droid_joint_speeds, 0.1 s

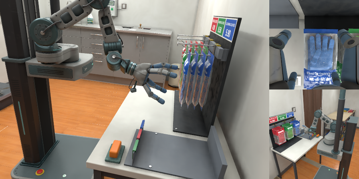R joints 89 -104 48 124 42 -59 -2, 605 -172 197, 96 -11 -27, 27 68 68, 159, tips 0 -88 157, 90 0 157, 0 90 157, -89 0 157. Torso joints 574. Base. Camera 525 -979 489, -8 92 -38, 99 11 7

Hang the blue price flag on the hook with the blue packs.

[-0.85, 1.70, -0.88, 0.74, -1.94, 0.38, -2.04, 0.16, 0.000, 0.012, 0.000, -0.021, 0.000, 0.001, 0.000, -0.022, 0.001, 0.017, 0.000, 0.000, 0.000, 0.000, 0.000, 0.00]
